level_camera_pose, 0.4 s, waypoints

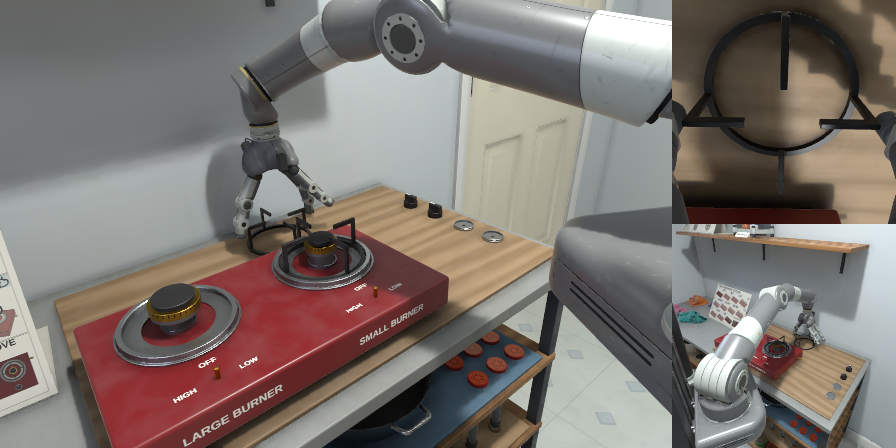R -152 399 884, 1 100 1, 80 -2 59, 146, tips 0 -87 177, 30 123 158, 0 82 180, -30 118 163. Base. Camera 1289, -3 43 90, 100 6 0
R462600471501600501580498559146t500500500i500500500m500500500r500500500 B500500500

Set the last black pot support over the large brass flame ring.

R462600471501600501580498560128t500512503i500487510m500481503r500492505
